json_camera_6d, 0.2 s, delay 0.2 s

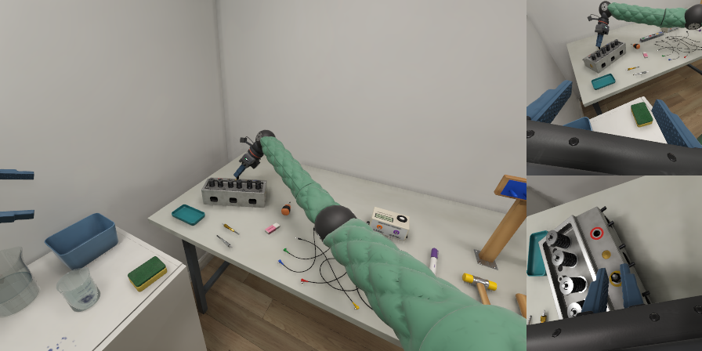R -117 -8 1080, -62 68 39, 31 -24 92, 18. L -534 42 528, 69 3 72, 51 69 -51, 110. Camera 636, 1 -86 -51
{"right": {"position": [-0.117, -0.008, 1.080], "rotation": [-0.722, -0.688, 0.064, 0.314, -0.245, 0.917], "gripper": 0.018}, "left": {"position": [-0.534, 0.042, 0.528], "rotation": [0.512, -0.722, -0.465, 0.508, 0.691, -0.514], "gripper": 0.110}}

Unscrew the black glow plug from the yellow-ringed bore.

{"right": {"position": [-0.117, -0.013, 1.078], "rotation": [-0.608, -0.747, 0.269, 0.594, -0.204, 0.779], "gripper": 0.021}, "left": {"position": [-0.534, 0.042, 0.528], "rotation": [0.513, -0.721, -0.466, 0.508, 0.692, -0.513], "gripper": 0.110}}
